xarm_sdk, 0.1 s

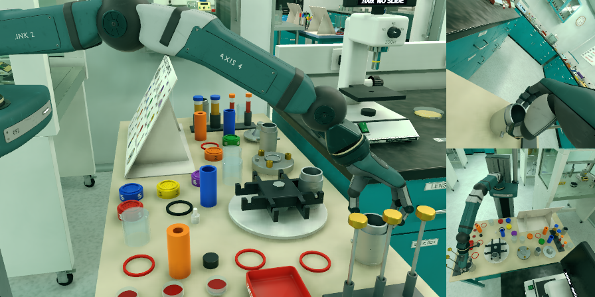R 831 -117 87, -1 -5 -100, 99 -10 0, 42, tips 15 18 124, 21 74 125, 4 75 125. Base. Camera 554 -738 485, 0 92 -39, 100 0 0
arm.set_servo_cartesian([831.0, -117.3, 86.6, -179.9, 2.9, 84.3])
arm.set_gripper_position(368)
arm.move_thumb(15.2, 17.8, 124.0)
arm.move_index(21.4, 73.7, 125.3)
arm.move_middle(3.6, 75.0, 125.1)
base.move(0.0, 0.0, 0.0)

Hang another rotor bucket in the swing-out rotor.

arm.set_servo_cartesian([831.1, -117.1, 86.6, -179.9, 3.0, 84.5])
arm.set_gripper_position(221)
arm.move_thumb(16.2, 35.9, 121.1)
arm.move_index(20.4, 62.6, 123.4)
arm.move_middle(4.7, 68.0, 124.1)
base.move(0.1, 0.0, 0.0)
